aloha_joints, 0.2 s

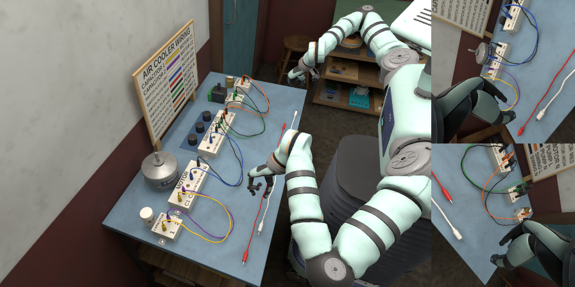R joints 80 90 -69 136 101 -108 93, 412 -323 901, -29 -37 -88, 95 -2 -31, 13, tips 13 22 104, 13 57 105, 6 37 62. L joints 49 70 -30 136 105 -139 103, 429 286 903, -18 38 -91, -98 3 21, 12, tips 13 -22 104, 13 -57 105, 6 -37 62. Torso joints 180. Base. Camera 390 716 1581, 26 -63 -74, -93 -36 -2
[0.861, 1.220, -0.529, 2.376, 1.826, -2.420, 1.798, 0.15, 0.013, -0.022, 0.104, 0.013, -0.057, 0.105, 0.006, -0.037, 0.062, 1.392, 1.568, -1.207, 2.373, 1.758, -1.878, 1.624, 0.16, 0.013, 0.022, 0.104, 0.013, 0.057, 0.105, 0.006, 0.037, 0.062, 0.180, 0.000, 0.000, 0.000]

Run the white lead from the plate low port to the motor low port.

[0.888, 1.199, -0.558, 2.353, 1.831, -2.437, 1.810, 0.15, 0.013, -0.021, 0.104, 0.013, -0.057, 0.105, 0.006, -0.037, 0.062, 1.375, 1.567, -1.205, 2.346, 1.741, -1.851, 1.589, 0.16, 0.013, 0.022, 0.104, 0.012, 0.057, 0.105, 0.006, 0.037, 0.062, 0.180, -0.022, 0.027, -0.001]
